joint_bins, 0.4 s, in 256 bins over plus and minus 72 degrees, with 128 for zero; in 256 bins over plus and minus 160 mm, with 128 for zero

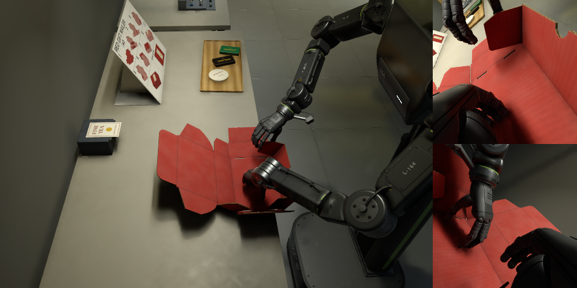R joints 22 52 -71 115 -16 -29 66, 416 -101 80, 30 22 -93, 76 54 37, 52, tips 11 7 105, 18 70 105, 3 71 106, -10 71 102, -23 73 92. L joints 44 29 -77 81 69 -46 -34, 456 43 18, -2 9 -100, -21 97 9, 60, tips 13 -3 104, 18 -75 105, 3 -75 105, -10 -76 102, -24 -77 91. Torso joints 821. Base. Camera 643 766 991, -5 -69 -72, -100 6 1

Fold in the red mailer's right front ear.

125 121 127 127 124 123 127 151 128 128 128 128 128 128 128 128 128 128 128 128 128 128 128 128 128 128 128 128 128 128 213 128 128 128 128 127 127 128 127 128 128 128 128 128 128 128 128 128 128 128
